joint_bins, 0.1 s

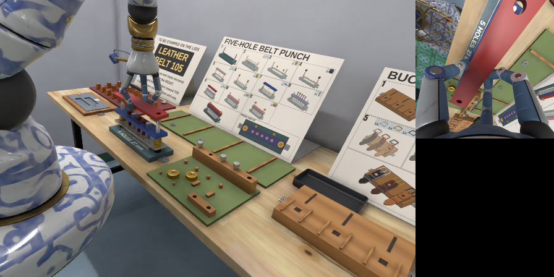R joints 24 33 65 115 -36 56 59, 416 187 126, 0 1 -100, 100 0 0, 26, tips 0 -38 146, 6 11 140, -5 11 140. Torso joints 497. Base. Camera 29 -448 386, 66 61 -44, 71 -69 10

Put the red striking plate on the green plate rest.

126 134 128 117 125 136 126 20 128 128 128 128 128 128 128 128 128 128 128 128 128
